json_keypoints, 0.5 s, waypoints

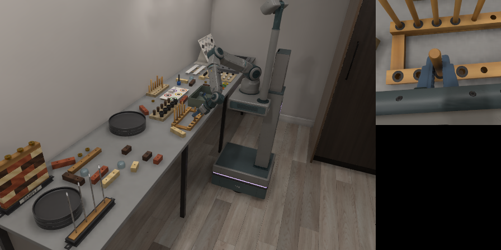R 327 518 73, 71 -1 -71, -1 -100 0, 11. Base. Camera -290 2146 980, 33 -80 -50, -92 -39 3
{"arm": {"points": [242.3, 518.6, 157.8, 327.2, 533.1, 72.9, 327.0, 502.1, 73.0]}, "base": [0.0, 0.0, 0.000]}

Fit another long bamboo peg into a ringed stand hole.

{"arm": {"points": [242.3, 518.5, 155.5, 327.3, 527.5, 70.7, 327.2, 507.4, 70.8]}, "base": [0.0, 0.0, 0.001]}
